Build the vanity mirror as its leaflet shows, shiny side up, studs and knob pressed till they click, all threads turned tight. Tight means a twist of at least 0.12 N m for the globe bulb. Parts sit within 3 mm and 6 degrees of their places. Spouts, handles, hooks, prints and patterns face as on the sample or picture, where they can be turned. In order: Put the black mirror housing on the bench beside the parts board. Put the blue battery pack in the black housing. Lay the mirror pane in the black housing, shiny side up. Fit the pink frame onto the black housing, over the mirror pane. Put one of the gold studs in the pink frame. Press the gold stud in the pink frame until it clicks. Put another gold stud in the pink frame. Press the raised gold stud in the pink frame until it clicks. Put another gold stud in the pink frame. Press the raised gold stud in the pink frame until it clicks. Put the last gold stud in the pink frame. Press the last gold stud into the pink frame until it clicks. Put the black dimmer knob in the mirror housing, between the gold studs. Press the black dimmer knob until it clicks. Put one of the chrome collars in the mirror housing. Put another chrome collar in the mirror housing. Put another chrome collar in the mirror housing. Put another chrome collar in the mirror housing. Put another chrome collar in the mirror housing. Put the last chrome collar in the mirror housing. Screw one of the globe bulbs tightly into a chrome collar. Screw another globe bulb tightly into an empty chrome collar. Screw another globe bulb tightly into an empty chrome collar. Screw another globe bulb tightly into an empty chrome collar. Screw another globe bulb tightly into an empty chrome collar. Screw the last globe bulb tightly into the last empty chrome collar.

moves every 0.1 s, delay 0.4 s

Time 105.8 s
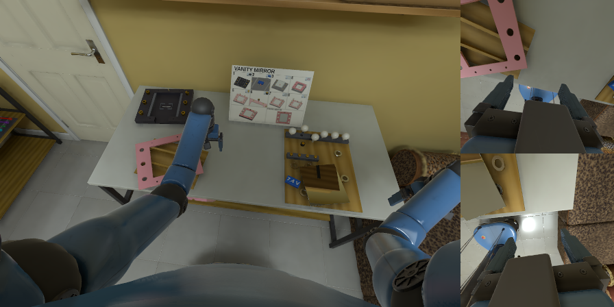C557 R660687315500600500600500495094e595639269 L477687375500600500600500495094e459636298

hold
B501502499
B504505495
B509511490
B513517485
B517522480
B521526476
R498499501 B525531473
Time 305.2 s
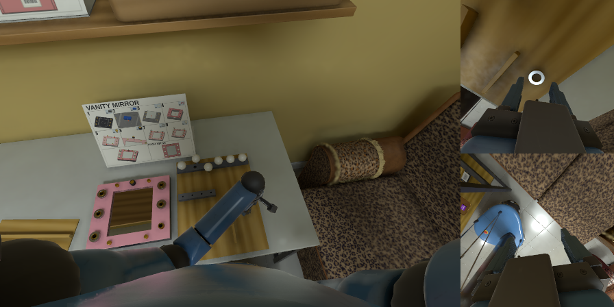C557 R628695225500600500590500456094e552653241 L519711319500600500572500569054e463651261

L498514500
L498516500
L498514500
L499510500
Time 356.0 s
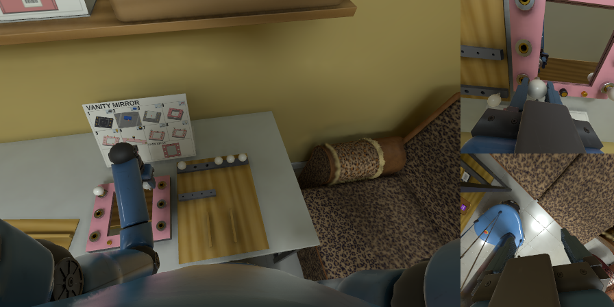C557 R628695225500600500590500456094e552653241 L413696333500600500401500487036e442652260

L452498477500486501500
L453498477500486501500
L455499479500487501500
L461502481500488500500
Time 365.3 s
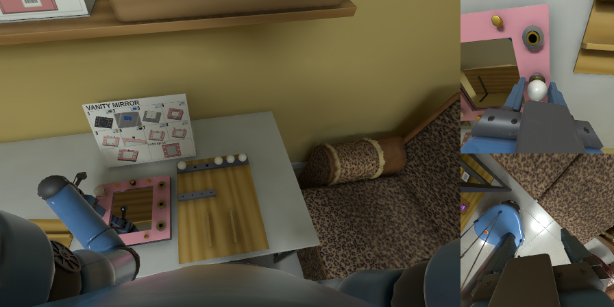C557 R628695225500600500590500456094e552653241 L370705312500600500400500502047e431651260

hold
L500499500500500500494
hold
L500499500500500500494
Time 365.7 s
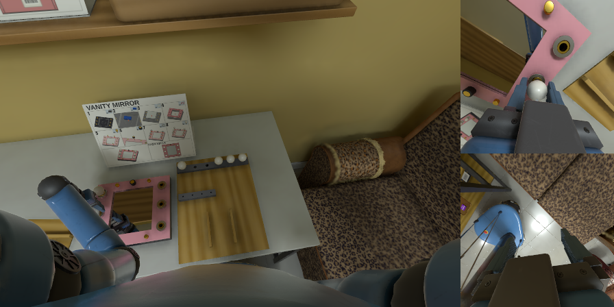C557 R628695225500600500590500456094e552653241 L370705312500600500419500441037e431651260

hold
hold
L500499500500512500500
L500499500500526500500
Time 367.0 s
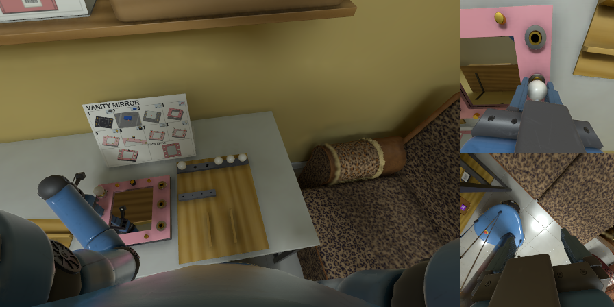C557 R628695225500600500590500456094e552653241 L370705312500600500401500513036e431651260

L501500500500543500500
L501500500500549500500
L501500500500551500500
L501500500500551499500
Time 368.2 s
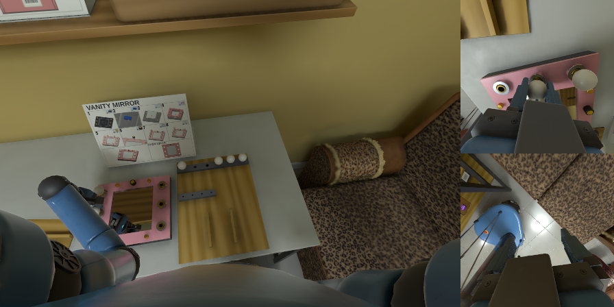C557 R628695225500600500590500456094e552653241 L370705312500600500544500590036e431651260

L501500499500551499500
L501500499500551500500
L501500499500551500500
L501500499500551499500
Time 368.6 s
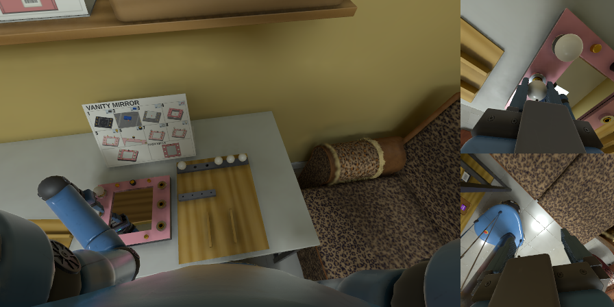C557 R628695225500600500590500456094e552653241 L370705312500600500590500543036e431651260

L500500499500551500500
L500500499500551500500
L500500499499550500500
L500500499500550500500
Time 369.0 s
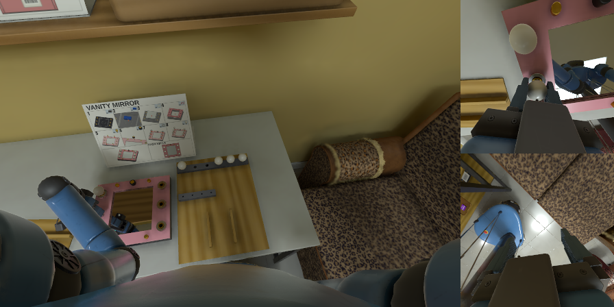C557 R628695225500600500590500456094e552653241 L370706312500600500591500458036e431651260

L500500499500551500500
L500500499500551500500
L500500500500549500511
L500500500500541500500
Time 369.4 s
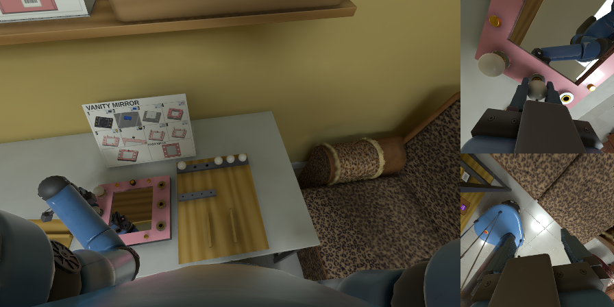C557 R628695225500600500590500456094e552653241 L370706312500600500536500407036e431651260

L500500500500531500500
L500500500500517500500
hold
hold
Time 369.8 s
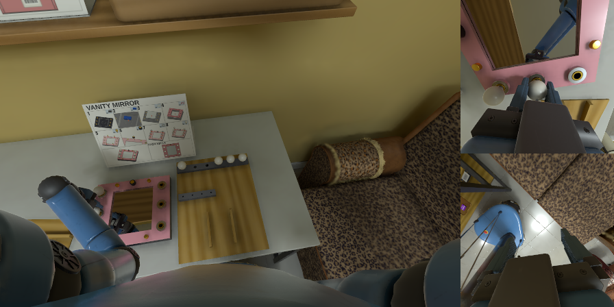C557 R628695225500600500590500456094e552653241 L370706312500600500466500406044e431651260

hold
hold
L500499500500488500500
L500500500500475500500
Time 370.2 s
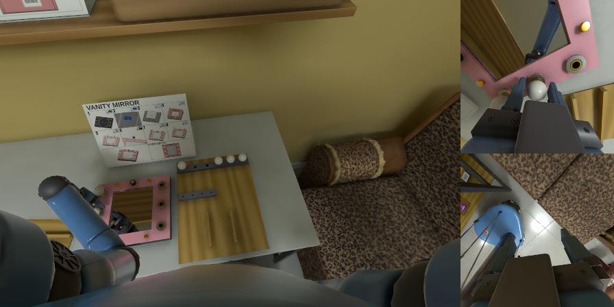C557 R628695225500600500590500456094e552653241 L370706312500600500452500412047e431651260

L500500500500463500500
L500500500500454500500
L500500500500450500500
L500500499500449500500
L500499499500449500500
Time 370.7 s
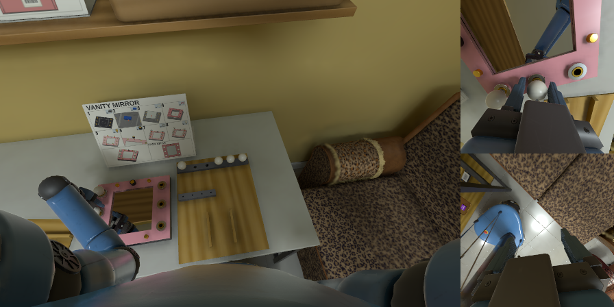C557 R628695225500600500590500456094e552653241 L370706312500600500485500401047e431651260

L500499500500449500500
L500500500499449500500
L500500500499449500500
L500500500500449500500
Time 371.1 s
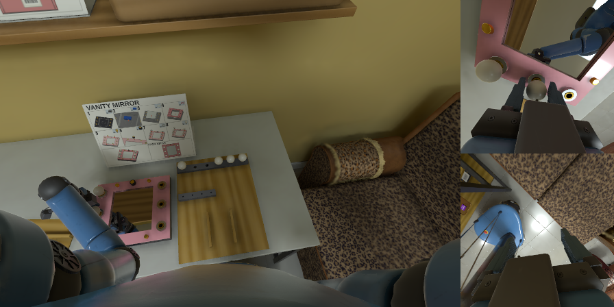C557 R628695225500600500590500456094e552653241 L370706312500600500550500413047e431651260

L500500500500450500500
L500500500500450500500
L500499500500449500500
L500499500500449500500
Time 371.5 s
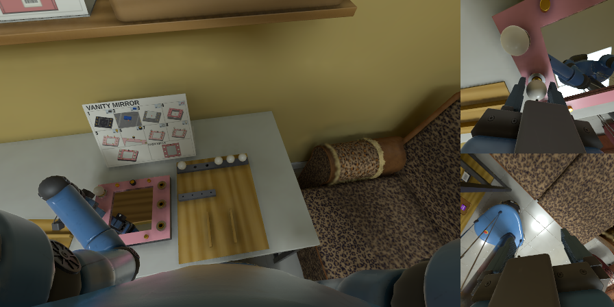C557 R628695225500600500590500456094e552653241 L370706312500600500599500483047e431651260

L500500500500449500500
L500500500500449500500
L500500500500449500500
L500500500500450500500
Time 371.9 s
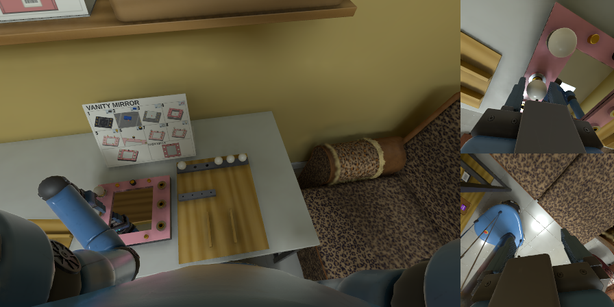C557 R628695225500600500590500456094e552653241 L370706312500600500588500548047e431651260

L500500500500450500500
L500500500500449500500
L500500500500449500500
L500499500500449500500
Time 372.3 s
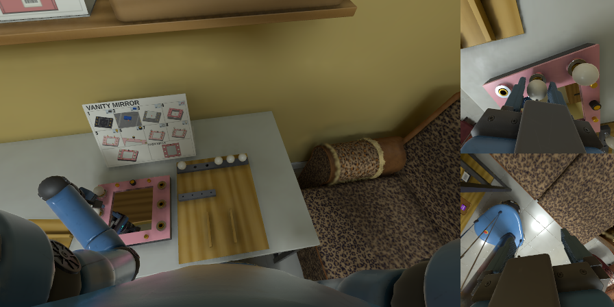C557 R628695225500600500590500456094e552653241 L370706312500600500529500596047e431651260

L500499500500449500500
L500500500500449500500
L500500500500449500500
L500500500500449500500
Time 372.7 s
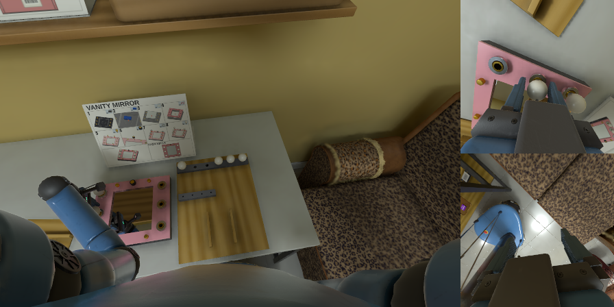C557 R628695225500600500590500456094e552653241 L370706312500600500453500588047e431651260

L500500500500450500500
L500500500500450500500
L500500500499451500494
L500499500499459500500
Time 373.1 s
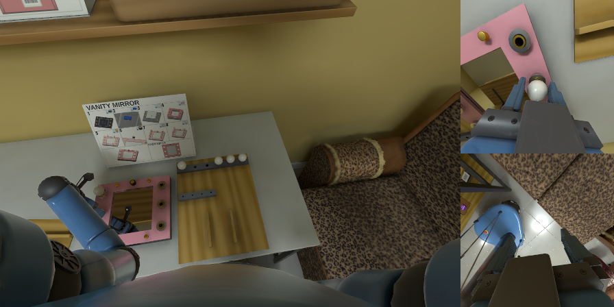C557 R628695225500600500590500456094e552653241 L370706312500600500405500530047e431651260

L500499500500469501500
L500500500500483501500
L500500499500495500500
L500500500500500500494
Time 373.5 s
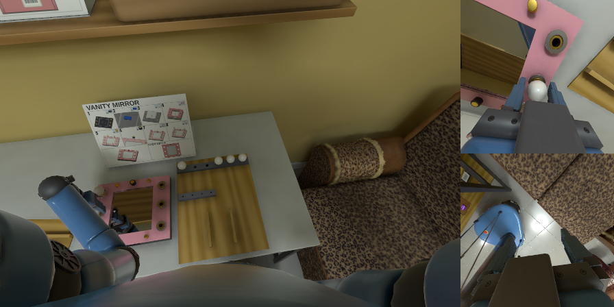C557 R628695225500600500590500456094e552653241 L370706312500600499412500452047e430651260

L500500500500500500500
L500500500500500500494
hold
L500500500500500500494
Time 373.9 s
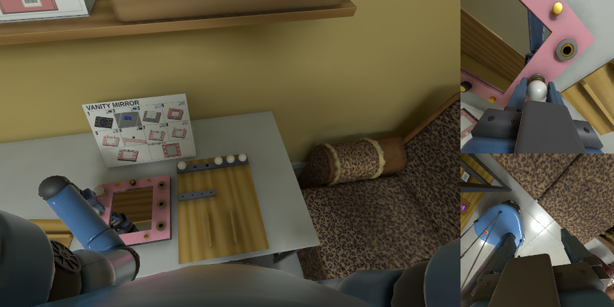C557 R628695225500600500590500456094e552653241 L370706312500600500421499439037e431651260

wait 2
L500500500500512500500
L500500500500526500500
L500500500500537500500
L500500500500546500500
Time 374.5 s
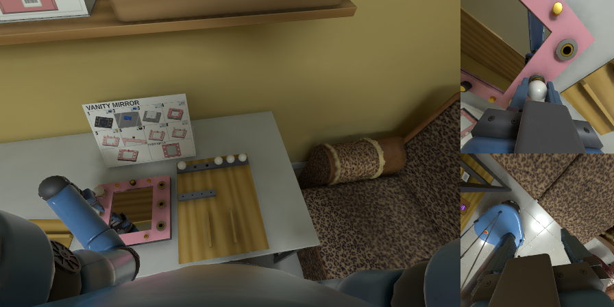C557 R628695225500600500590500456094e552653241 L370706312500600500421500439036e431651260

L500500500500550500500
L500500500500551500500
L500500500500551500500
L500500500500551500500
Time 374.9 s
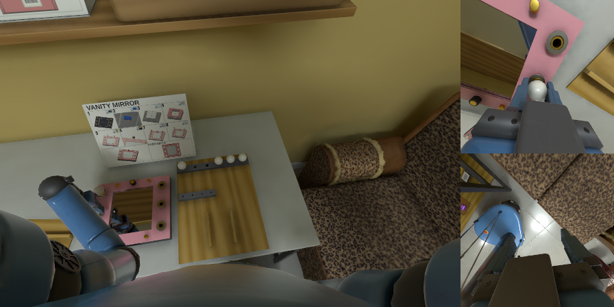C557 R628695225500600500590500456094e552653241 L370706312499600500402499478036e431651260

L501500500500551500500
L501500500500551499500
L501500500500551499500
L501500500500551500500
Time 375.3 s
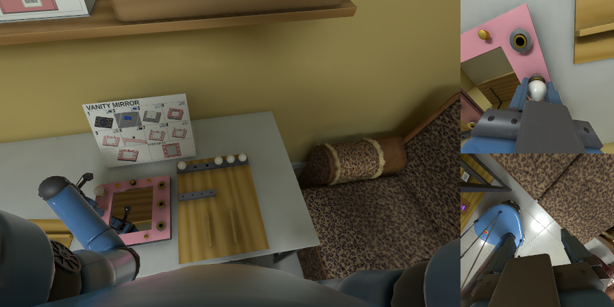C557 R628695225500600500590500456094e552653241 L370706312499600500415499553036e431651260

L501500500500550500500
L501500500500550500500
L501500500500551500500
L501500499500551500500
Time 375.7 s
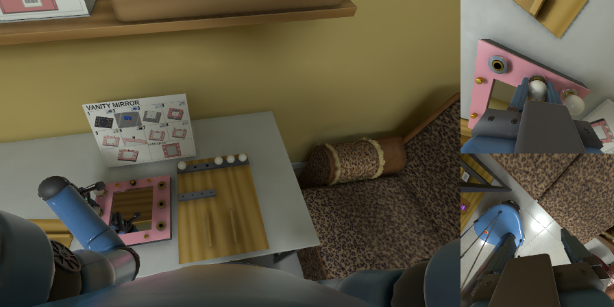C557 R628695225500600500590500456094e552653241 L370706312500600500477500597036e431651260

L501500499500551500500
L501500499500551500500
L501500499500551500500
L501500499500551500500
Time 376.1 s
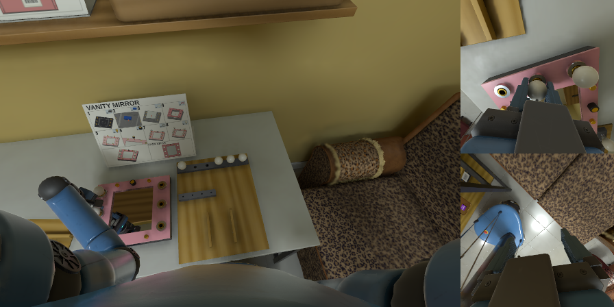C557 R628695225500600500590500456094e552653241 L370706312500600500543500590036e431651260

L501500499500551500500
L501500499500551500500
L500500499500551500500
L500500499500551500500
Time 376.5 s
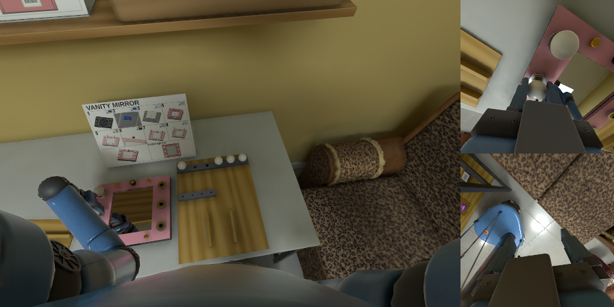C557 R628695225500600500590500456094e552653241 L370706312500600501594500534036e431651259

L500500499500550500500
L500500499500551500500
L500501499500551500500
L500501499500551500500
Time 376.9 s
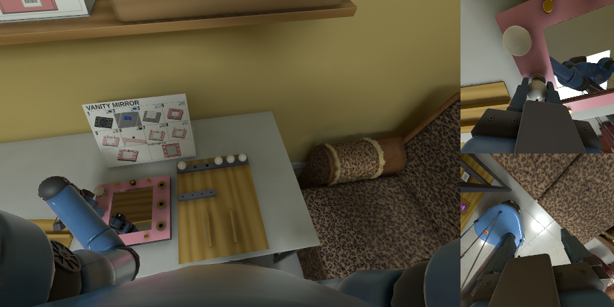C557 R628695225500600500590500456094e552653241 L370706312500600500586500449036e431651260

L500501499500551500500
L500501500500549500511
L500501500500541500500
L500500500500531500500
